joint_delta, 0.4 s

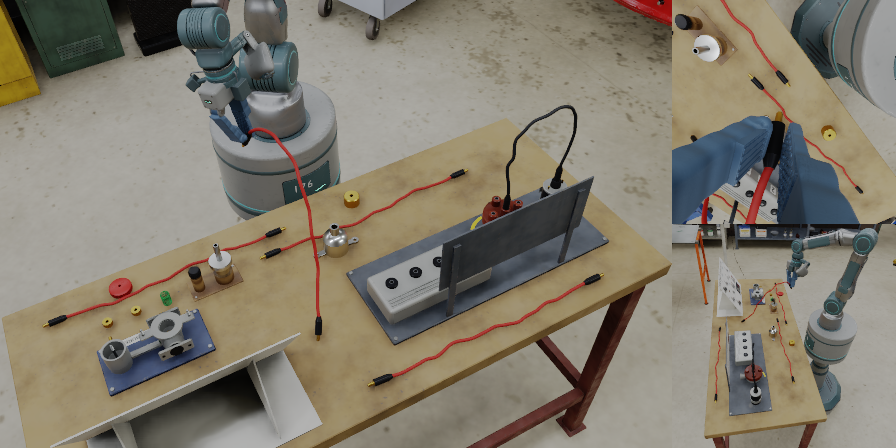R joints 46 -14 128 10 66 -76, 266 -188 320, 10 12 -99, -45 89 6, 12. Torso joints 195. Base. Camera 1316 -593 1212, -59 34 -73, 55 83 -6

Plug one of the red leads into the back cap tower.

R360498512586473434488
